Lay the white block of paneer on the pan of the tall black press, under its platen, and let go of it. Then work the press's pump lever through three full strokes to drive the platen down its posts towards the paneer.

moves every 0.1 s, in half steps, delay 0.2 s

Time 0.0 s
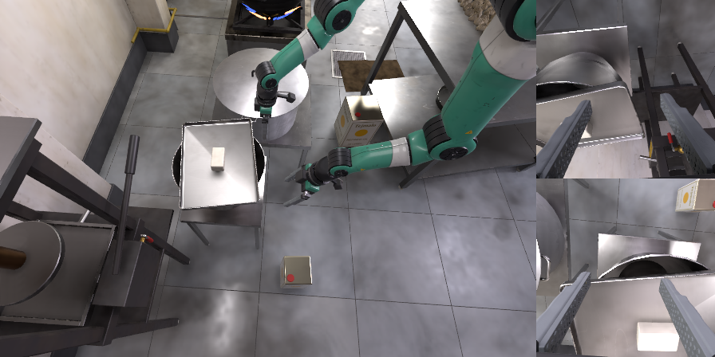C564 R504703404500600500493500400080e545599418 L521702337452588503493500400080e600612331

hold
B500500502
B498499507
B496499515
B494498523
B493497531
B491496538
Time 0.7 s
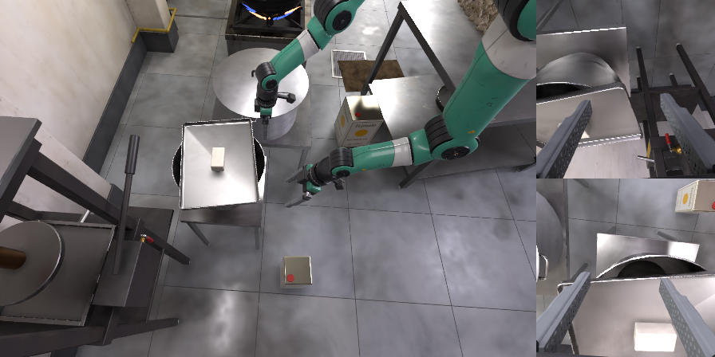C564 R504703402500600500495500400080e545599417 L523702336452588502495500400080e602612332

B490496545
B488495551
B487494558
B485494563
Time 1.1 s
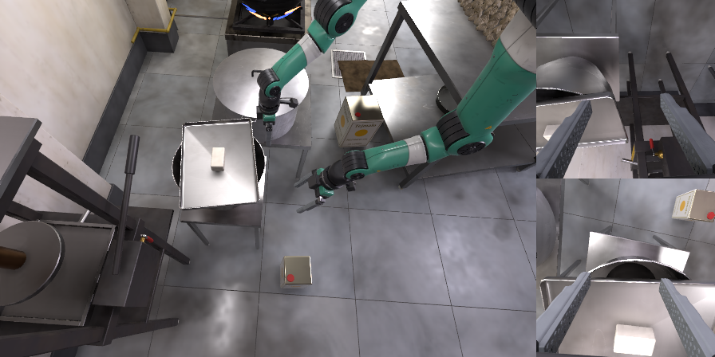C564 R506703395500600500506500400080e545599414 L532702330452588497506500400080e611612335

B484494568
B483493573
B483492577
B482492580
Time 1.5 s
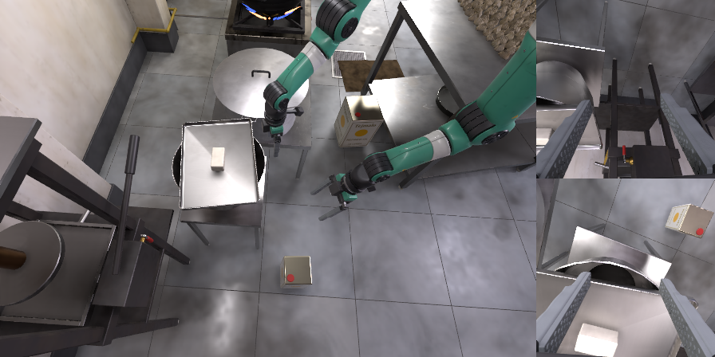C564 R511703382500600500524500403080e546599408 L548702324453588488524500403080e625612343

B481491582
B480491584
B480491585
B481491586
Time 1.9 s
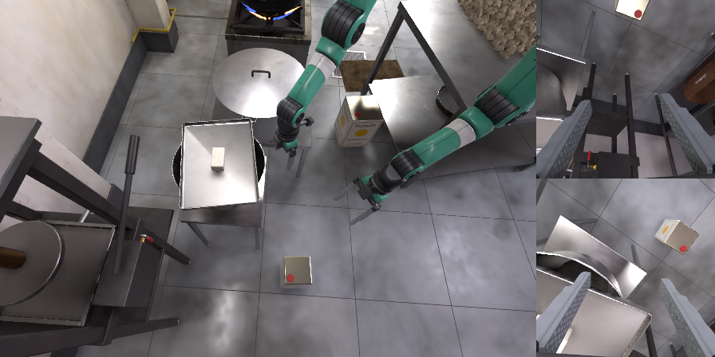C564 R521703369500600500546500411080e549599402 L571702320457588478546500411080e641612357

B481491586
B481492585
B481492583
B481492580
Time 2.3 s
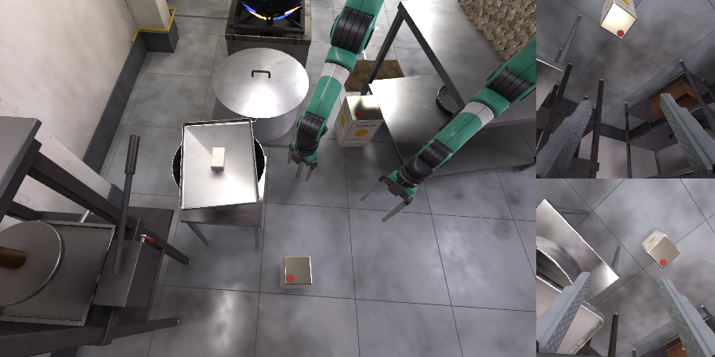C564 R535703357500600500567500426080e554599396 L595702322464588468567500426080e654612375

B482492577
B483493574
B484493570
B485493564
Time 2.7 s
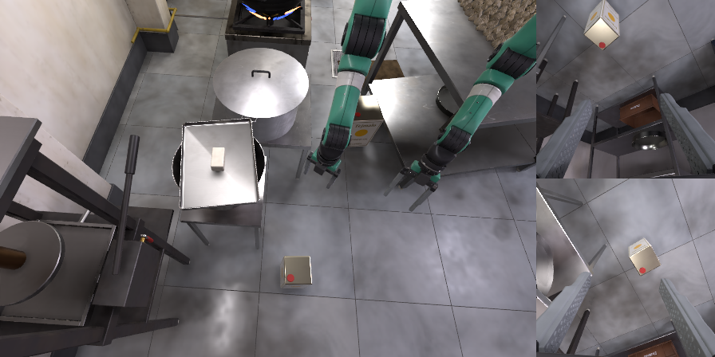C564 R551703349500600500583500444080e559599391 L617702330473588460583500444080e662612395

B486494559
B488495553
B489496547
B491496540
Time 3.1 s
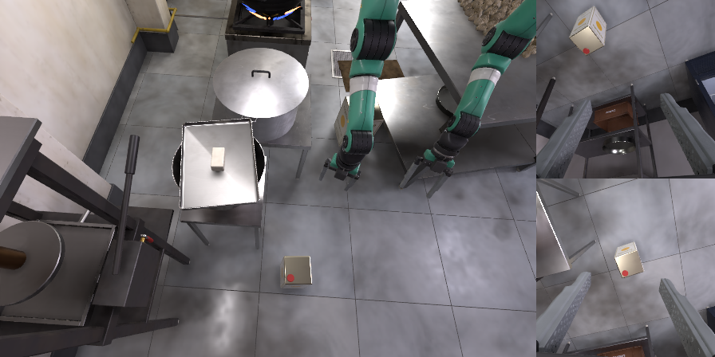C564 R564703346500600500592500461080e565599389 L633702340481588456592500461080e664612412

B492497532
B494498525
B496499517
B498499510
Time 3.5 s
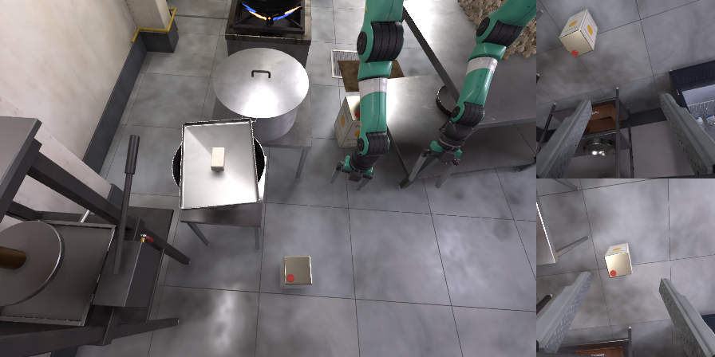C564 R573703345500600500596500472080e568599388 L642702347487588454596500472080e664612423

hold
hold
hold
hold
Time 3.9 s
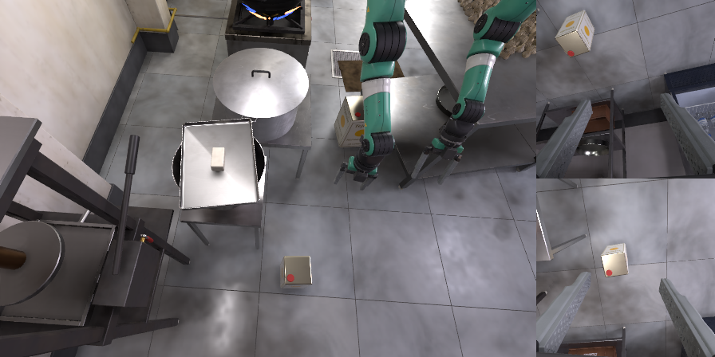C564 R575703345500600500597500476080e569599387 L645702349488588453597500476080e664612426

R476506495495504502500 L489490485496506499500
R446514490490508505500 L476478467492514499500
R407520485483512511500 L455462444486524499500
R378520483478514519500 L439450429480530497500
R358516486477514527500 L426438420478534496500
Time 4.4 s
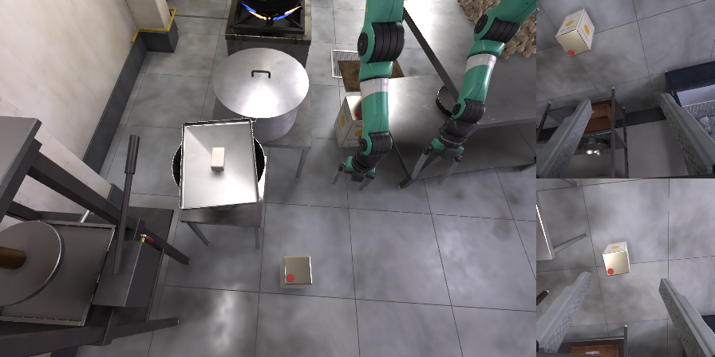C564 R573704344499600498597500474080e568599388 L643701348487587452596499473080e664612425

R346510488474516533500 L418430419475538497500
R339500489475516537500 L411424420474538496500
R338492491473516541500 L407422425474540496500
R339482494473516543500 L403418430472538495500
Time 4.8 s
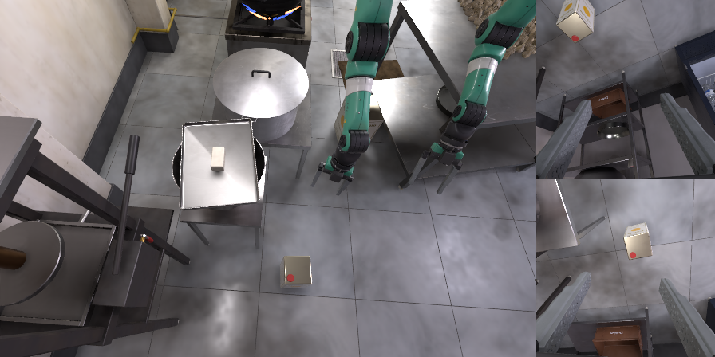C564 R553707342487598487594508466080e562602392 L633692336480582446590494458080e664613420

R344474493471516542500 L402416438471538497500
R349466497469514542500 L399414446471538497500
R355458497465514540500 L397410451471538497500
R361452500462512537500 L396408458471538497500
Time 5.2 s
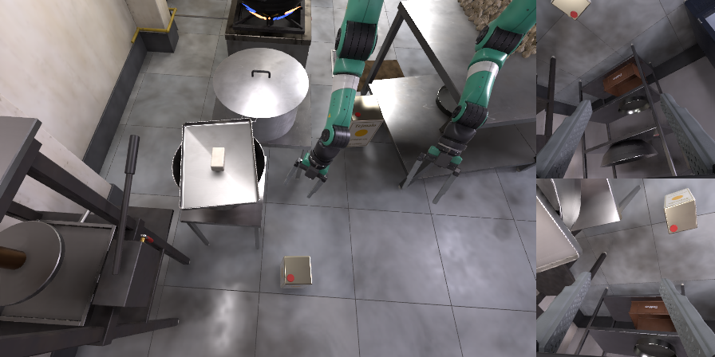C564 R528705341466591476587521456080e557605397 L619680325470574440579484441080e662614414

R366448504459510533500 L395406466471536497500
R371452518456508526500 L395404472470536499500
R377456536453504516500 L394402480470534499500
R388460557453498505500 L394402487470534499500
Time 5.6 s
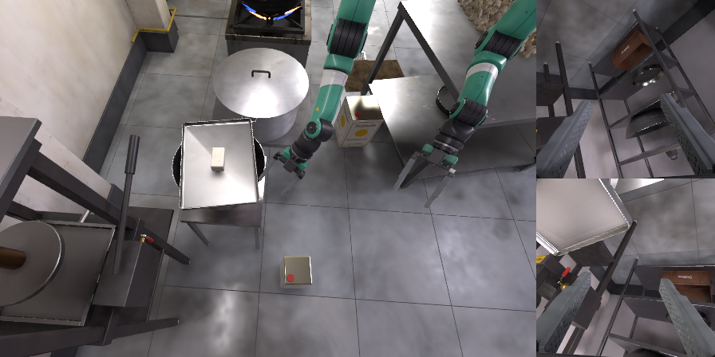C564 R506699340447577463579528446080e552607403 L603666318459565436566473430080e659614408

R398454570453490499500 L394400491470534499500
R407434569455484504500 L396400498470534501500
R414412561456480513500 L397396505470532501500
R425390550459478523500 L399396510470532501500
